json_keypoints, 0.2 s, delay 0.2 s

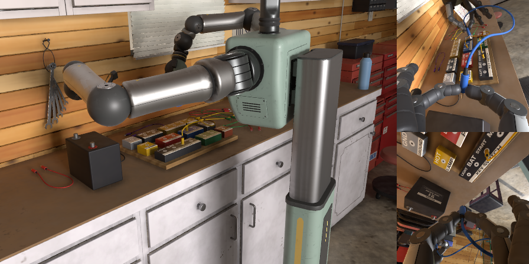R 491 -75 270, -3 54 -84, -93 -33 -18, 5, tips 0 -13 144, 23 78 145, 0 10 146, -23 88 141. L 531 168 286, 6 -89 -46, -89 16 -42, 5, tips 0 12 129, 23 -78 145, 0 -10 131, -23 -78 145. Base. Camera -397 1199 658, 48 -81 -33, -86 -51 -2
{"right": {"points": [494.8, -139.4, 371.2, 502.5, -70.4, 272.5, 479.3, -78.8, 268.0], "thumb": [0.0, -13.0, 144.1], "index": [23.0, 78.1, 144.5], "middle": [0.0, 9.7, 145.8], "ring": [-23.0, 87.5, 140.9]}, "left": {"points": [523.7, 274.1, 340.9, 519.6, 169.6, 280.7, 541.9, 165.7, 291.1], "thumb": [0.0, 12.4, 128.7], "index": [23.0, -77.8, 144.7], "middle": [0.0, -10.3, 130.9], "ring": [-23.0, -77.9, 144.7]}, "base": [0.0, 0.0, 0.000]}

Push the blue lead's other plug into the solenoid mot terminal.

{"right": {"points": [519.4, -149.1, 369.9, 515.4, -105.7, 257.6, 496.5, -112.4, 257.5], "thumb": [0.0, 9.5, 132.0], "index": [23.0, 78.5, 144.3], "middle": [0.0, -24.3, 124.8], "ring": [-23.0, 87.7, 140.8]}, "left": {"points": [491.6, 228.7, 301.5, 494.0, 119.5, 250.8, 512.6, 118.3, 258.1], "thumb": [0.0, 3.4, 123.5], "index": [23.0, -78.0, 144.7], "middle": [0.0, 4.4, 121.4], "ring": [-23.0, -78.0, 144.6]}, "base": [0.0, 0.1, 0.000]}
